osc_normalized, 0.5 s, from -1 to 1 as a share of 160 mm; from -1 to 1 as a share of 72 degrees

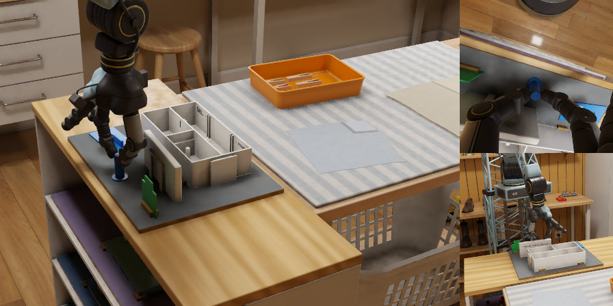R 619 -124 70, 0 7 -100, 0 100 7, 15, tips 0 -21 176, 30 123 158, 0 17 178, -30 123 158. Camera -104 -1151 755, 62 62 -48, 72 -70 2

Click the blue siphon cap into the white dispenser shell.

[0.004, 0.000, 0.222, 0.000, 0.002, 0.010, 1.00, 0.000, 0.155, -0.082, 0.000, -0.082, 0.063, 0.000, -0.236, -0.147, 0.000, -0.082, 0.063]
